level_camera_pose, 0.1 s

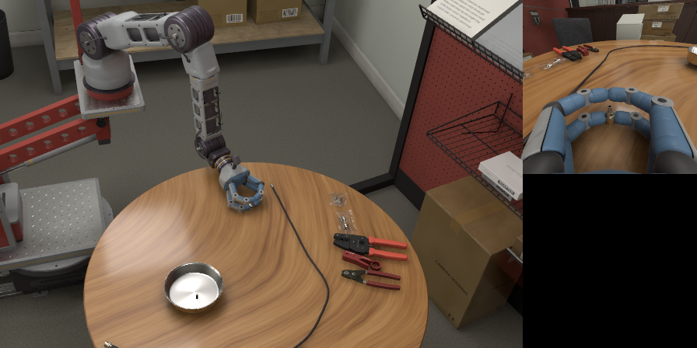R 37 1233 1261, 57 27 -78, -80 -1 -60, 0, tips 18 -8 130, 18 5 130, -18 13 130, -18 -13 130. Camera 1256, 3 66 75, 100 -5 0
R509808565557527422420499440000t500500500i500500500m500500500r500500500

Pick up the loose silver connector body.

Rt500499500i500501499m500499500r500501500
